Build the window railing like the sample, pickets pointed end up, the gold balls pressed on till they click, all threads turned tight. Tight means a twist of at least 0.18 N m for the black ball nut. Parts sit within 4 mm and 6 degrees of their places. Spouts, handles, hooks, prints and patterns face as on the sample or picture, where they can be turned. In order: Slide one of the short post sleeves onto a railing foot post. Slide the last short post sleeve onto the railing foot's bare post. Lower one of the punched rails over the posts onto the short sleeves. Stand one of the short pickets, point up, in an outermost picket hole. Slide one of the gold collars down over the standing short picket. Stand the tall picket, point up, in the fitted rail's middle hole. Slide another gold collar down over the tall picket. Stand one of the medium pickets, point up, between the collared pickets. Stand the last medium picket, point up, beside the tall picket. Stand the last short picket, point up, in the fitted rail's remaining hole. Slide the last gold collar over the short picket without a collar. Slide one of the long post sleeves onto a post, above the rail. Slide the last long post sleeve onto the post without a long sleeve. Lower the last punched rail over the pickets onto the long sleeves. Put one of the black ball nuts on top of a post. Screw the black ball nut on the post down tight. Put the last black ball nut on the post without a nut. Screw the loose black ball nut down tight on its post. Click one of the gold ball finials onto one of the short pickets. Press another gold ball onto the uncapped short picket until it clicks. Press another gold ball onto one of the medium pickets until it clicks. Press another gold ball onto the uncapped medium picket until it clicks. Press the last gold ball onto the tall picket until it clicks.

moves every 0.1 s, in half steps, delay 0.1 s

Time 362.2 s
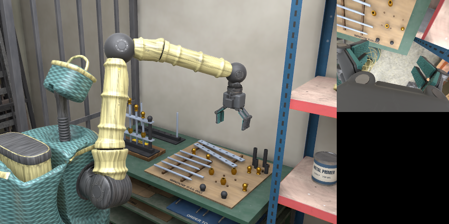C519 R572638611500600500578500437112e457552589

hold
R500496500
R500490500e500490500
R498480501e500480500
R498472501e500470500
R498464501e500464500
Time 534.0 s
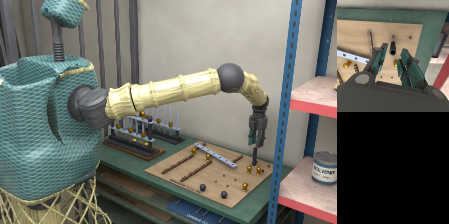C519 R619689680500600501558501419036e561580588

R498510501
R496524501
R498540501
R499544502499500498500
R498536501e505522509
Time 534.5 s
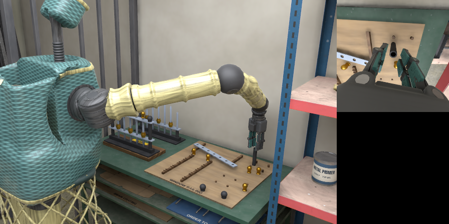C519 R619694680499600501558501419036e561582589

R498522501
R498510499500500500500
hold
hold
R498498501500500500464
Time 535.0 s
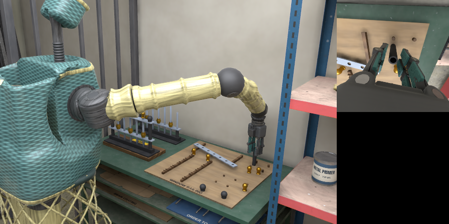C519 R619700680500600501558501419036e562585591

R500498500
hold
hold
hold
hold
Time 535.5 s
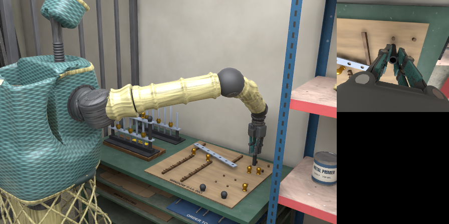C519 R619700680500600501558501419017e562585591

R498486501
R498474501
R497466503
R492468507
R478474517500506500500
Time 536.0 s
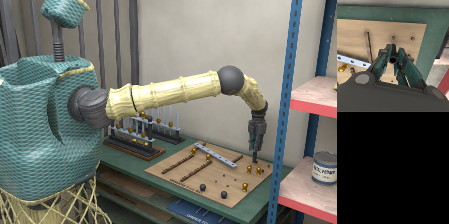C519 R618695680500600501558501419017e561583590

R461476532500512500500e495480512
R441472548498516501500e492474523
R425466559498522501500e489466532
R417462566500524500500e486460537
R415460566500524500500e483458540
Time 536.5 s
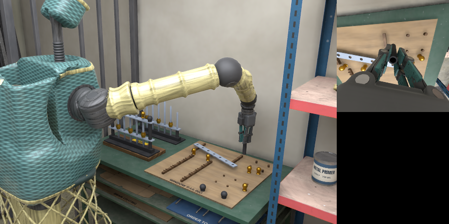C519 R602686694500600501544500410017e558573597

R417462566500524500500e481460543
R419464565501524502500e480462545
R418462568501524502500e477462548
R415462566500524500500e475462551
R417462566500524500500e473464551
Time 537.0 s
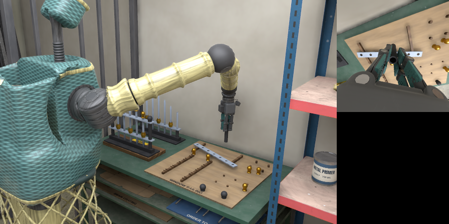C519 R582677711500600501524501403017e554564607

R418462568500524500500e470464554
R417464566500524500500e468466555
R418462568500524500500e464464556
R417462566501524502500e462466557
R417462566500524500500e460468557
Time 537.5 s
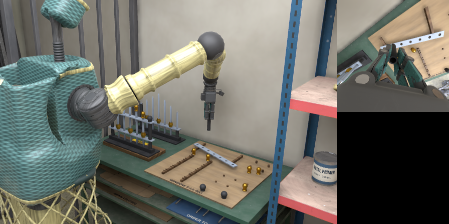C519 R557666731500600501499501400017e543553626

R419462565500524500500e458470558
R419462565500524500500e456472556
R417462566500524500500e452474558
R417462566500524500500e450474558
R421464565502524499500e450476556
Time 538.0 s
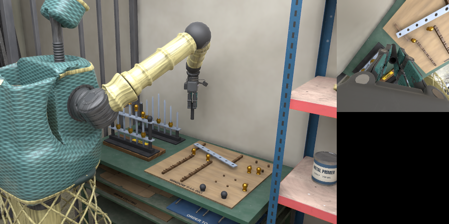C519 R535656750500600500476500403017e531545642

R424466562502524499500e449478552
R434470552501522502500e455484544
R448474542501516502500e462488536
R464484527500510500500e476492524
R480490516500506500500
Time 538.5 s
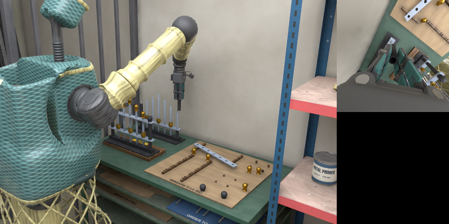C519 R519649763500600500459500409017e520541654

hold
R498498501502502499500
hold
R499498498500500500500
R500500500
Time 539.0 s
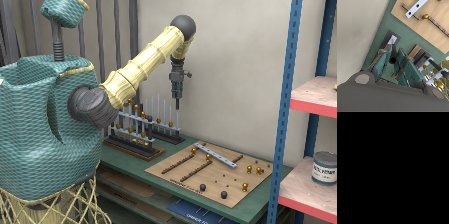C519 R518649764500600501458501409017e519540654

R502508499
R501516498
R499520498502500499500
R500524500
R498530501
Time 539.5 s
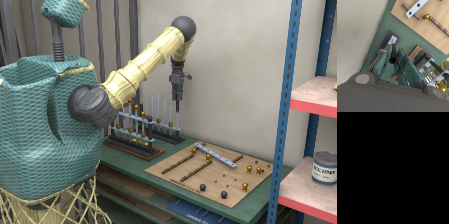C519 R518653763500600502458502409017e519542655

R498536501e507522510
R500550500e510528514
R500564500e507532519
R500570500e506534521
R498570499e504534522
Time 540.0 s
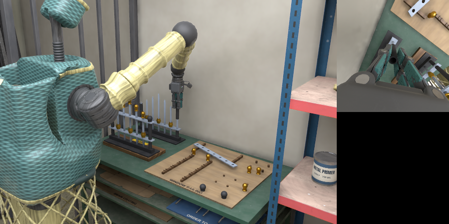C519 R518668764500600502458501409017e521549660

R498560499e503530518
R499546498e503526516
R499530498
R499518498
R499508498
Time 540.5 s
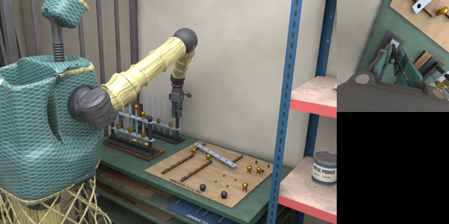C519 R518680764500600502458501409017e522555663

hold
hold
R500498500
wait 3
R500500500500500500512
hold
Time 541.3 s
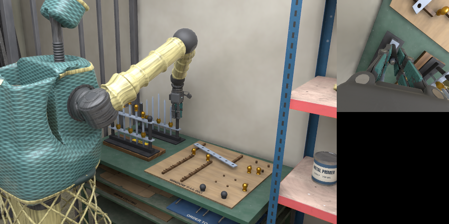C519 R518680764500600502458501409017e522556663

hold
hold
R498494501
R498482499
R499466498
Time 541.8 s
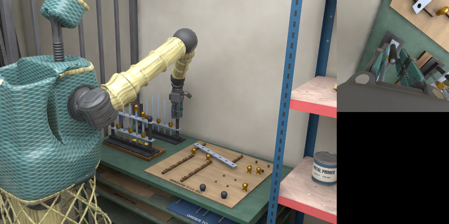C519 R518680764500600502458501409029e522555663

R499446498
R499440498e500472479
R503450495
R513464488500504500500
R530470468498510501500
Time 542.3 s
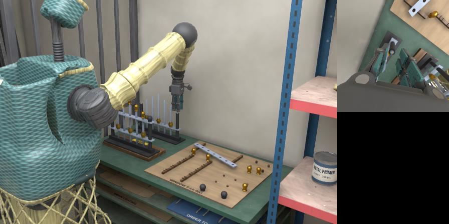C519 R519666762500600502456502410029e521547658

R548474449498514501512e523476450
R564482432500518500500e534478436
R573500421500520500500e535482434
R571518421500520500500e533490441
R565538423498520501500e534502451
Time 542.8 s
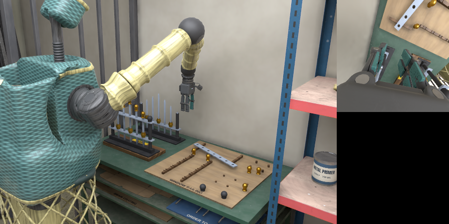C519 R536664744500600502442502418041e529542642

R562550428498518501500e532510460
R559560431500516500500e530516466
R555566432499518498500e529522471
R554568434499518498500
R552572435500516500500
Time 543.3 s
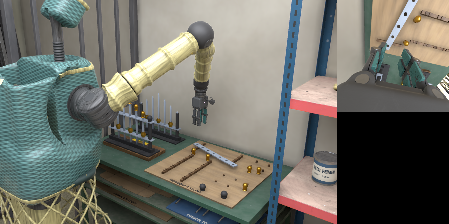C519 R552681724500600502429501430041e537547632

R553572437500518500500e527530480
R553568437500518500500e527532480
R548562442500518500500e524530481
R542552450499516498500e518526484
R531538464499512498500
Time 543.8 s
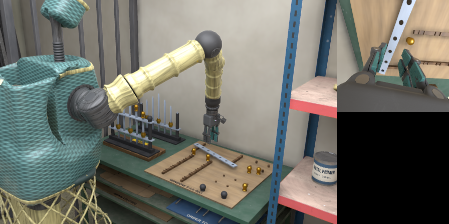C519 R566699708500600502418501442041e544555626

R518524476498508499500
R509514487
R503504495500502500500
hold
hold
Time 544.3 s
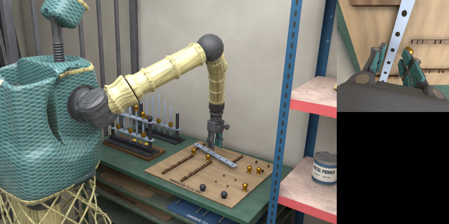C519 R568703704500600501416501446041e545557626

hold
R499512502
R497526503
R499540502e506526515
R498546501e507530517
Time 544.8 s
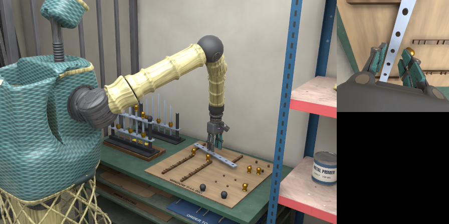C519 R568707705500600501416501446041e546559627

R498540499e506526513
R500524500
R500510500
hold
hold
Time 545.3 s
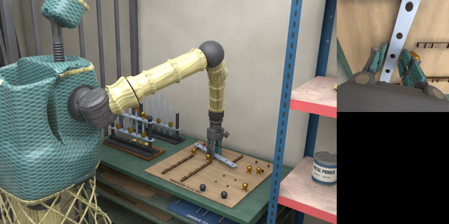C519 R568714704500600501416501446041e547564630

R498500501500500500460
hold
hold
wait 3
R500486500
R498474501
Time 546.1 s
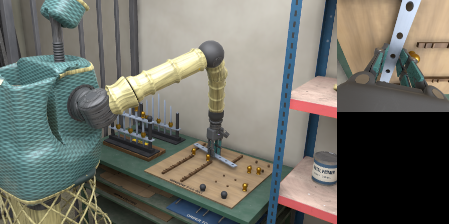C519 R568714705500600501416501446030e547564630

R499464502
R495458504
R487450512e491470490
R477442521500498500500e486466496
R467430530e479458500
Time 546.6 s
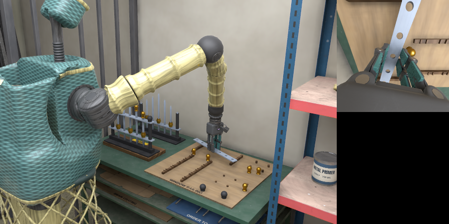C519 R567705706500600501416501446030e545558628

R461416538500496500500e475452501
R456408542500496500500e473450500
R454408542500494500500e471452500
R456410542500492500500e471456502
R456412544500492500500e472458504
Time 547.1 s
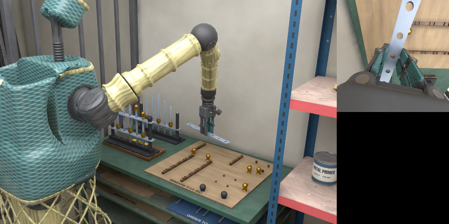C519 R555681717500600501419501442030e537543628

R455414546500490500500e473464506
R452418551500488500500e472468510
R447422555500486500500e471472517
R444428560500488500500e471476523
R441436563500488500500
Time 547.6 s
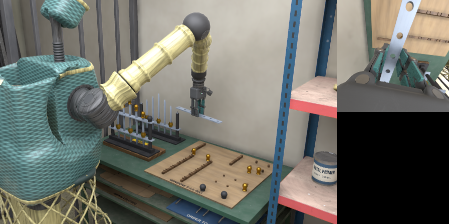C519 R544661729501600501425501434030e530535631

R438444566501488502500
R435450569501490502500e466492541
R435456569502492499500e465496545
R431462572502494499500e463498550
R428468575500494500500e460502557
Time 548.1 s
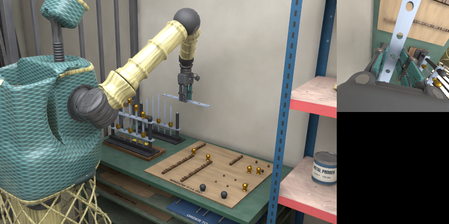C519 R525646750500600501432501427030e519532645

R427478573500496500500e457506560
R428486575502496499500e457510560
R426492576e456516563
R426496574500498500500e454520565
R427504573e454524563
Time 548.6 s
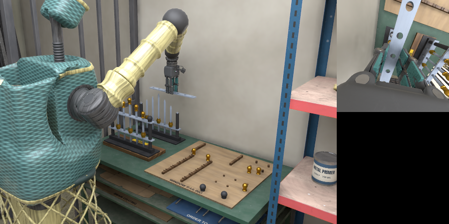C519 R508641768500600501435501424030e509534659

R434510567502498499500e457528560
R443512556
R456512542
R470506527
R484504517
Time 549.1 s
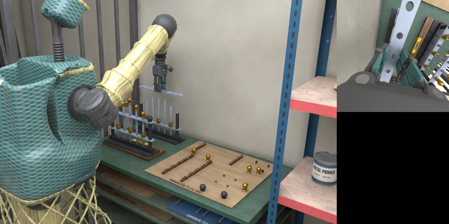C519 R491645785500600501435501424030e498541674

R493500506
R498498501
hold
hold
hold
hold
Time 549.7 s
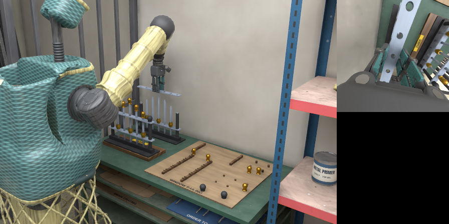C519 R489646788500600501435501424030e496542676

R501498498
hold
hold
hold
R499502498498500499500
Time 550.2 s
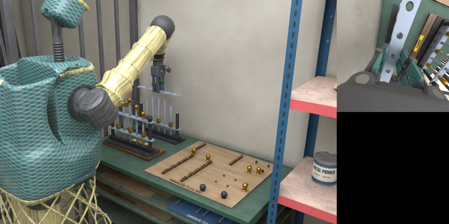C519 R489646788500600501435501424030e496542676

R501510498
R501518498
R499520498
R499522498e506512507
R500524500e506514507
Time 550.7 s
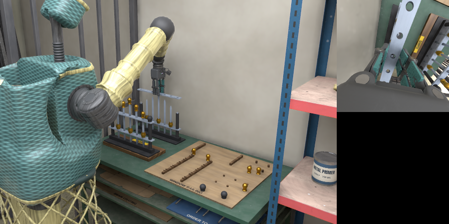C519 R490651787501600500436501424030e496545678

R500530500e505516509
R499538498e503520512
R499540498e501520512
R498540501e501520512
R498540499e501520512
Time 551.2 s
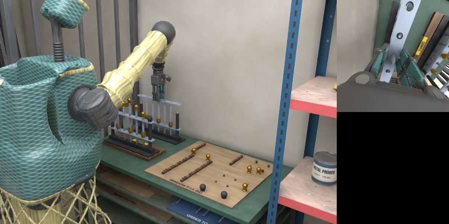C519 R490661787501600500435500424030e497549680

R498542499e503522512
R499536498
R499532498
R499524498
R498514501
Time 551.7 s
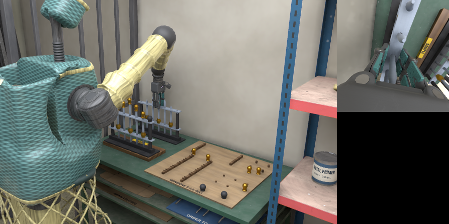C519 R490672788500600501435501424030e498555683

R499504498
hold
hold
R499498498
R499500498499500498512
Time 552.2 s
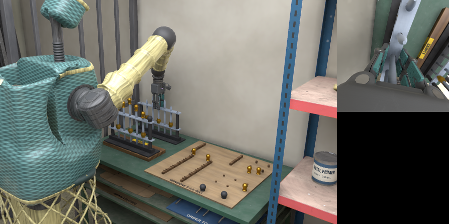C519 R490673788500600501436501423030e498556684

hold
hold
hold
R500498500
R500488500
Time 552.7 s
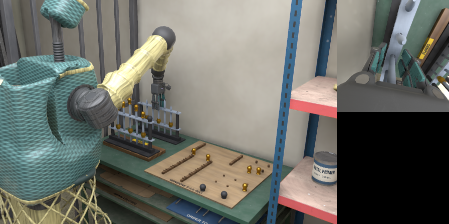C519 R490673787501600500436501423042e497555684

R500472500
R498448501e501476487
R498428499e501468481
R499418498e498462478
R500416500e494462479
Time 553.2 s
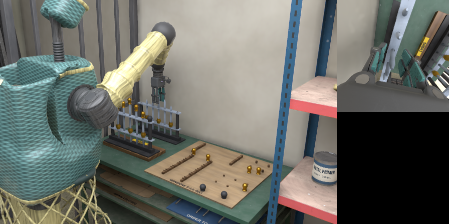C519 R489658787501600500436501423042e497548680

R500426500e495468483
R501440498e497474484
R511458482498504501500e506472477
R524470462498508501500e515466465
R538474437500512500500e526458447
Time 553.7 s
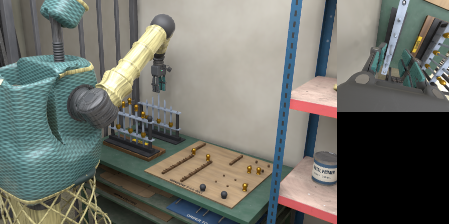C519 R492643783501600500434501425042e498539673

R549472419500514500500e534452432
R553478410500514500500e537450425
R552486408500514500503e537456425
R548494407498512501503e535462425
R549500405498512501500e530466425
